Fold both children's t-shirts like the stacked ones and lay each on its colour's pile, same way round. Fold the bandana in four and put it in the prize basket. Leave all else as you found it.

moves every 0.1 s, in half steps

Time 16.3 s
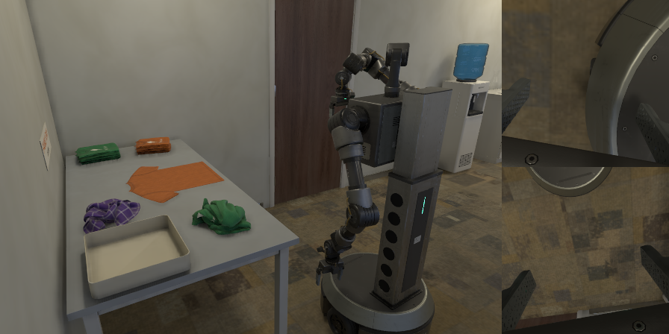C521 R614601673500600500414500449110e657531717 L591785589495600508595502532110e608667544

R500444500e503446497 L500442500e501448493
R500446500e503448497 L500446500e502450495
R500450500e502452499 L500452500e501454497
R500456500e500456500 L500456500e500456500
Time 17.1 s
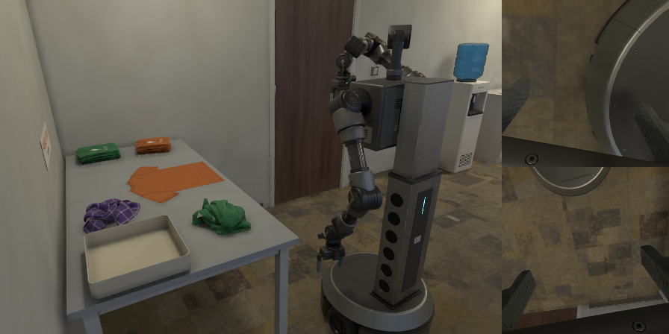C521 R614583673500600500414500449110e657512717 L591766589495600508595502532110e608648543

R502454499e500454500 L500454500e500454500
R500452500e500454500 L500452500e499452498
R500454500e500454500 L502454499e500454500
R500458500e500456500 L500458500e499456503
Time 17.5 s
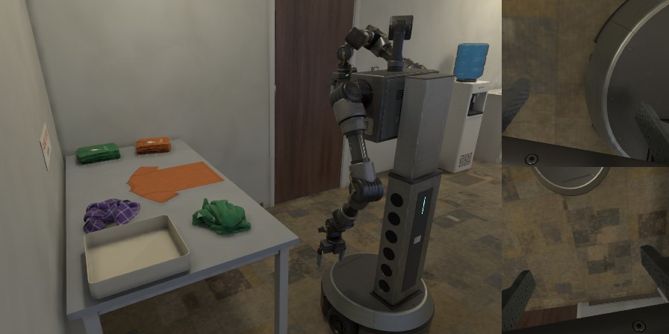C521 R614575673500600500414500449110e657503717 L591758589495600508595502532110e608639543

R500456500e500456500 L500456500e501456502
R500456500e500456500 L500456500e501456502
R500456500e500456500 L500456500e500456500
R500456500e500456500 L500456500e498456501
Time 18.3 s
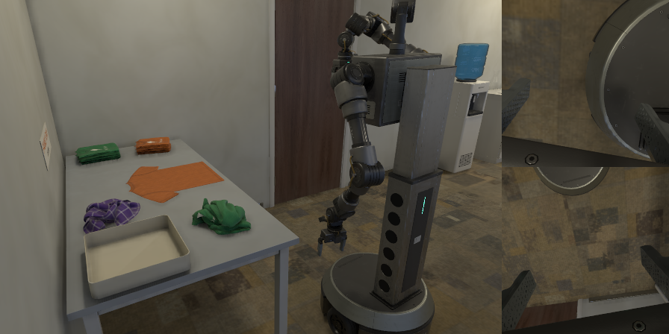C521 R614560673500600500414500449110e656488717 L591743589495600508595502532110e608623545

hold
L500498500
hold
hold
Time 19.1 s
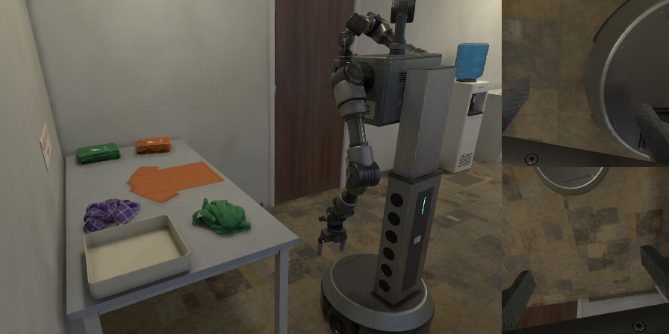C521 R614559673500600500414500449110e656488717 L591743589495600508595502532110e604623543

Le426498491
Le427500497
Le426500502
Le427500508
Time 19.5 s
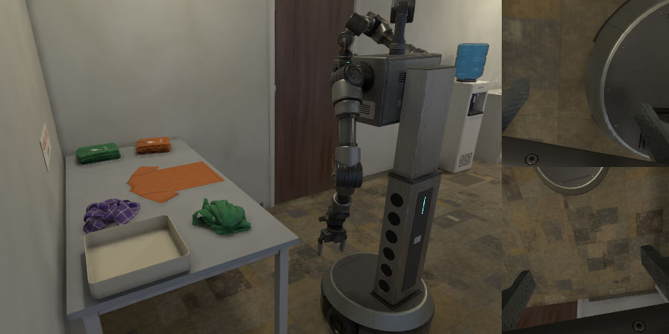C521 R614560673500600500414500449110e656488717 L591743589495600508595502532110e590623543

Le429500513
Le434500518
Le436500524
Le438500529
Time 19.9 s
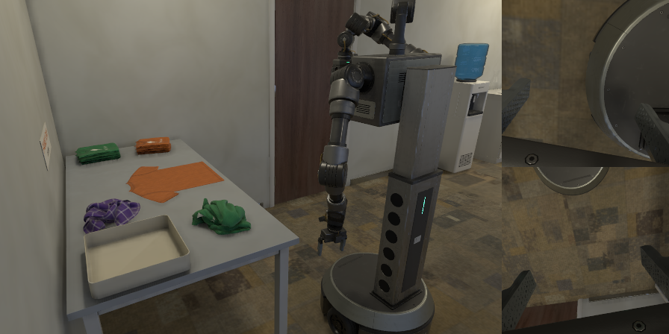C521 R614559673500600500414500449110e656488717 L591743589495600508595502532110e576623546

Le442500532
Le443500536
Le449502538
Le450502541
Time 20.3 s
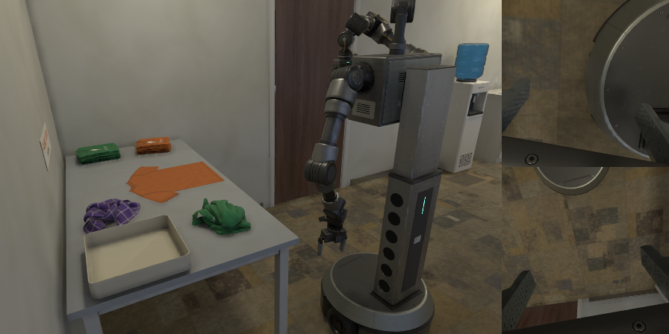C521 R614559673500600500414500449110e656488717 L591743589495600508595502532110e566623553

Le454502544
Le457502547
Le462500549
L497492508500500500500e462498547
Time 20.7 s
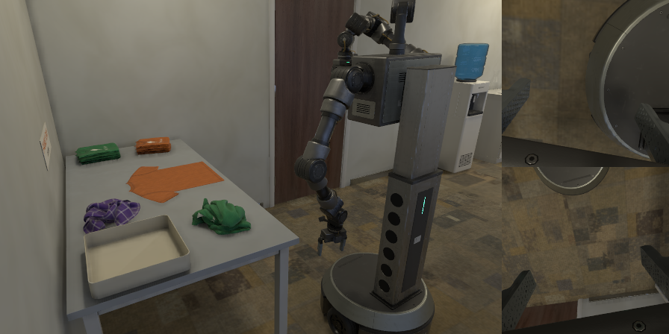C521 R614559673500600500414500449110e656488717 L591743589495600508595502532110e557624562

L482466530503498501500e450486531
L468438556508496503500e441472510
L459422570511496504500
L458418575511496504500
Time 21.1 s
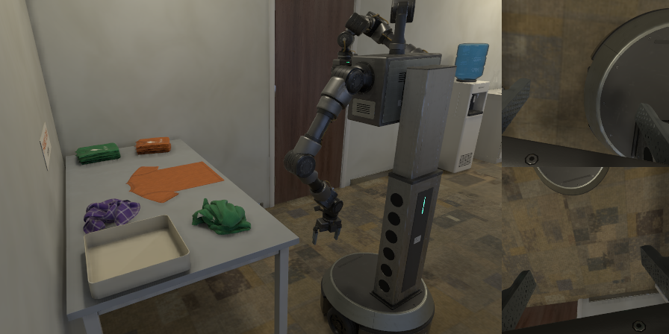C521 R614559673500600500414500449110e656488717 L585731600493599513594502534110e547619566

L458418573511496504500
L458418575511496504500
L458418575511496504500e453466507
L457420576511496504500e455468511
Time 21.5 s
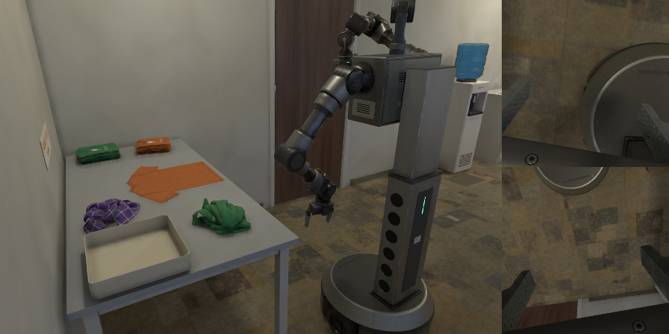C521 R614559673500600500414500449110e656488717 L577715614490598519593503537110e537612566

L457418576511496504500e457468512
L458418573511496504500
L457416576511496504500
L457418576511496504500
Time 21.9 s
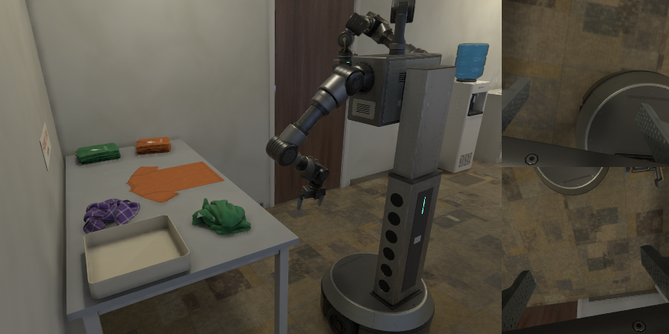C521 R614559673500600500414500449110e656488717 L568699628486596526592502540110e529606568

L458420575511496504500
L459420572509496505500
L458418573509496505500e471476532
L458418573511496504500e471478543
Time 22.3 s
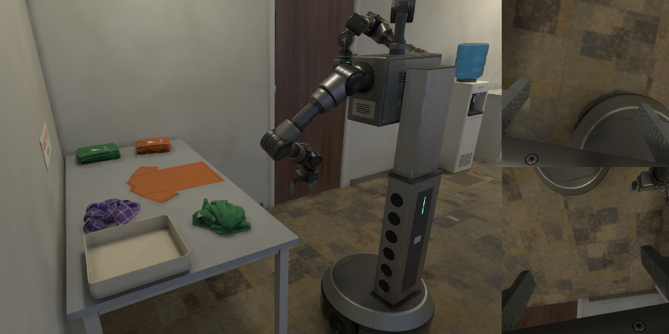C521 R614559673500600500414500449110e656488717 L561685641483594531591502542110e524601572

L459420572511496504500
L458420573511496504500
L457420571509496505500
L457420571509496505500e473470597
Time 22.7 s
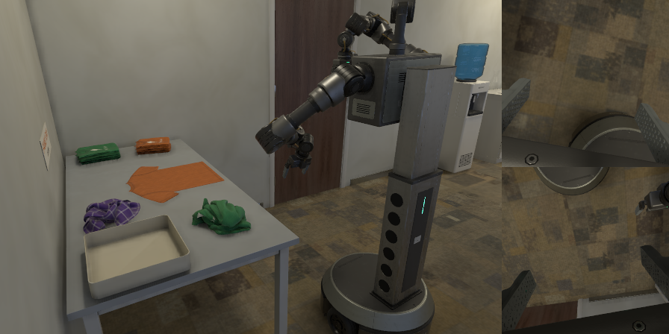C521 R614559673500600500414500449110e656488717 L553669655480591537589501545110e519598584

L458418573509494505500e466450607
L458420573509494505500e459428605
L458418573509496505500e460412598
L457420571509496505500e463404586
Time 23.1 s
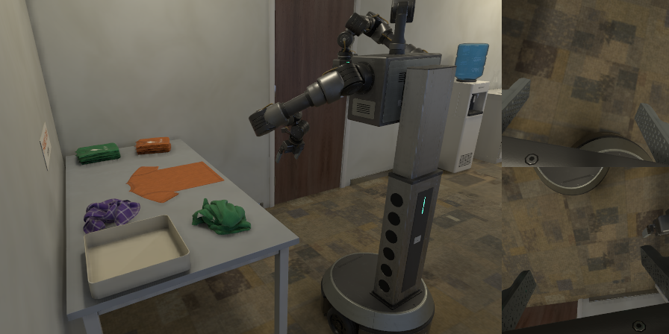C521 R614560673500600500414500449110e656488717 L544651671475587544588501548110e512585603

L457418571509496505500e469398575
L457418571509494505500e475396568
L459418572508496503500e481394556
L463424564508496503500e488410542
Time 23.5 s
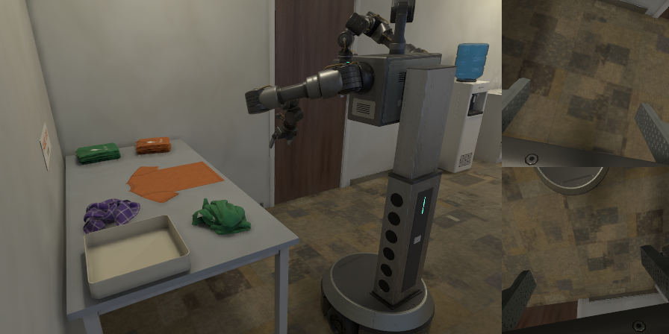C521 R614559673500600500414500449110e656488717 L536635685472583548586500551110e507565616

L475450542e494446522
Le499482507
hold
hold
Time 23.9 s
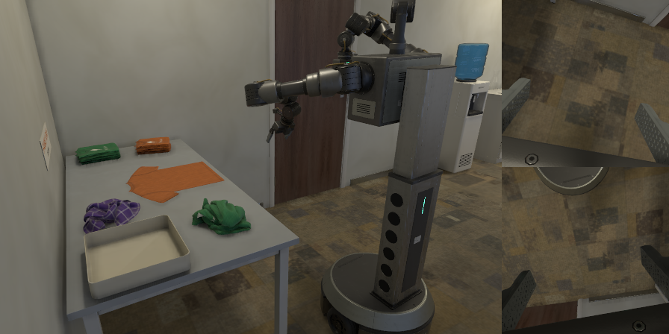C521 R614559673500600500414500449110e656488717 L534630689471582549586500551110e506558619

hold
hold
R501500502500502500500
R499502503501508502500
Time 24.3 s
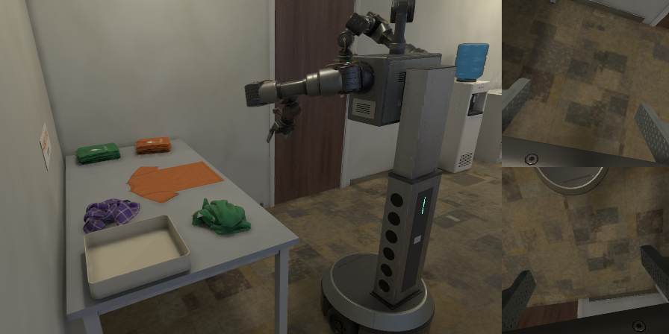C521 R614559673500600500414500449110e656488717 L534630689471582549586500551110e506558619

R496502506499512503500
R495504509499518503500
R494504511497522503500
R493506514498528505500 L501500502
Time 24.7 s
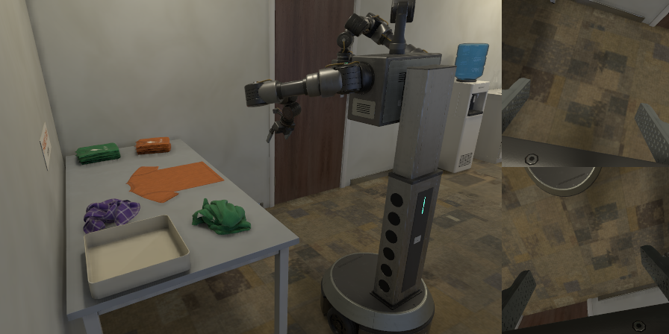C521 R612560675498600499408498461110e657489719 L534631689471582549586500551110e506558619

R490508517499532507500
R489510520499538507500
R488510523496544506500
R487512525494548507500e516514521
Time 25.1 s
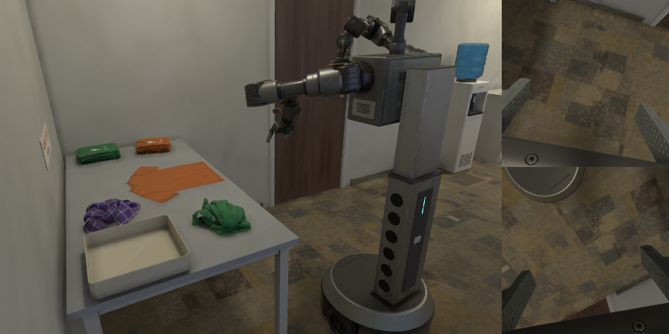C521 R611562679494600499402494483110e658492722 L534631689471582549586500551110e506558619

R487514530493552509500
R488514532493556509500
R487516534491562510500
R487518536491566510500
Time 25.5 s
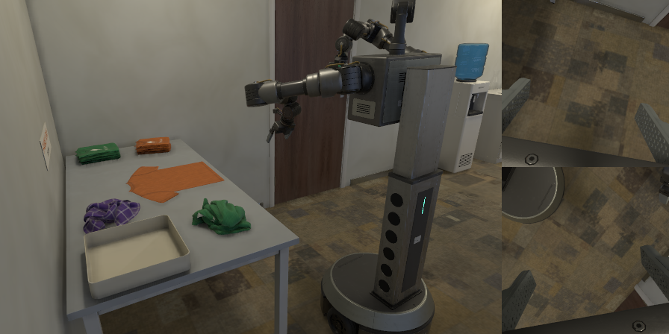C521 R608565686486599497404487527110e662496727 L534630689471582549586500551110e506559619

R486520539489570509500e521524528
R487522541487574510500e523524527
R489524544485578511500
R490526546485580511500
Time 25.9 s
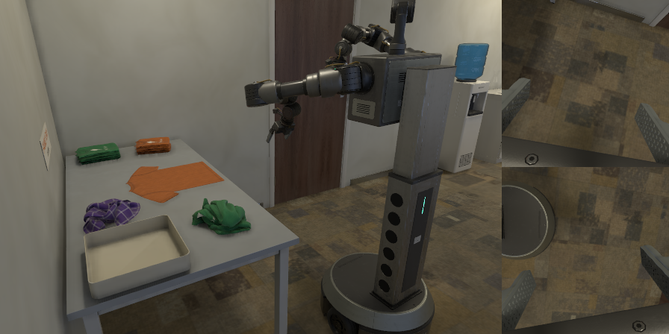C521 R605570694478598498431486571110e666501733 L534631689471582549586500551110e506559619

R490526548482584510500
R493530549481586511500e528534529
R496532550479588511500e532534529
R497534554477592512500e532536529
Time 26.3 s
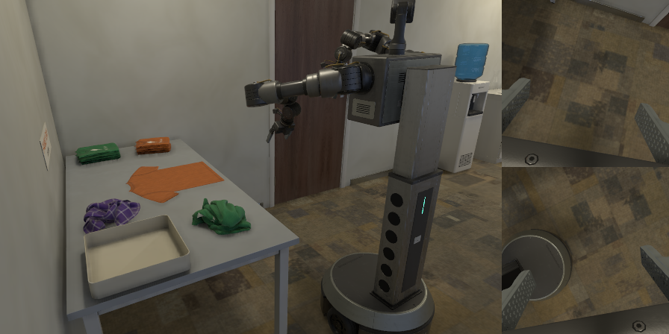C521 R604576704471596500483495598110e671508739 L534631689471582549586500551110e506559619

R500534555475594513500e532540528
R502536556475596513500e534540527
R505538557473596514500e535542526
R507538556471596515500e537542525
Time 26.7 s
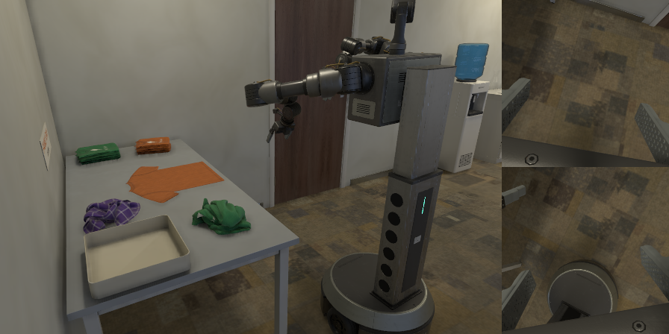C521 R604583715464593505546513588110e678516744 L534630689471582549586500551110e506559619

R512542553470594515500e537540521
R517544554470596515500
R520544555470596515500
R521544554468596516500
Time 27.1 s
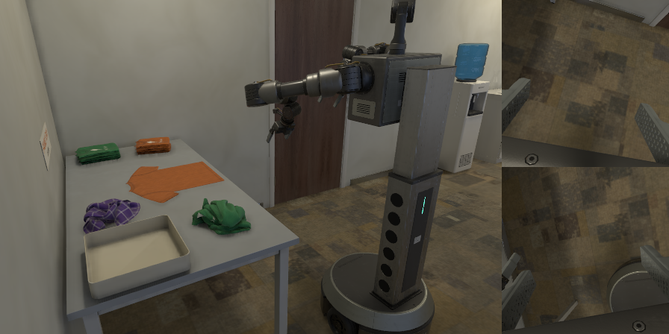C521 R608592725459591511586534538110e686525748 L534631689471582549586500551110e506559619

R523544553469594518500e539540514
R527544552469594518500
R532544547469592520500
R535546546469592520500
